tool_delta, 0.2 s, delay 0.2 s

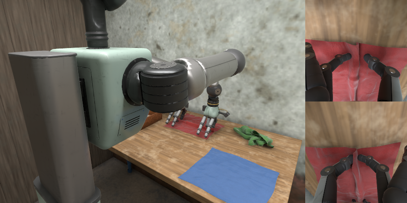R 319 503 975, 1 100 2, -68 2 -73, 4, tips 0 -12 144, 23 101 130, 0 11 145, -23 102 130. L 160 504 1125, -5 100 8, 68 -3 73, 27, tips 0 27 143, 23 -96 135, 0 -18 143, -23 -97 134. Base. Camera 520, -1 32 95, 100 2 0

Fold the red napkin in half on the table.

R500500502500500500501t500501500i500499500m500498499r500500500 L500500501500500500518t500504502i500494494m500488503r500494495 B500500500
